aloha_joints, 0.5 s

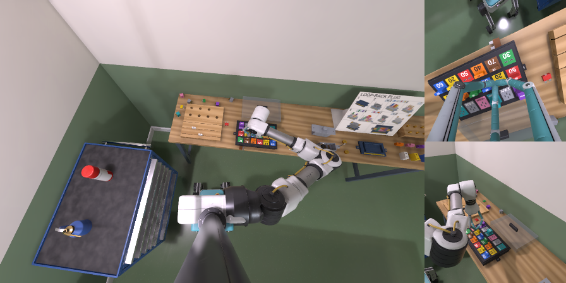R joints 56 62 -70 127 65 -91 34, 481 -276 87, 9 -4 -99, 88 47 6, 0, tips 0 -6 197, 5 2 197, -4 2 197. Torso joints 450. Base. Camera 35 -12 1094, 36 0 -93, -1 -100 -1
[0.984, 1.079, -1.222, 2.215, 1.141, -1.584, 0.592, 0.00, 0.000, -0.006, 0.197, 0.005, 0.002, 0.197, -0.004, 0.002, 0.197, 0.450, 0.000, 0.000, 0.000]

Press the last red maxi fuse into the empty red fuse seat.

[1.001, 1.028, -1.218, 2.179, 1.159, -1.625, 0.735, 0.03, 0.000, -0.009, 0.199, 0.009, 0.005, 0.199, -0.008, 0.004, 0.199, 0.450, 0.000, 0.000, -0.001]
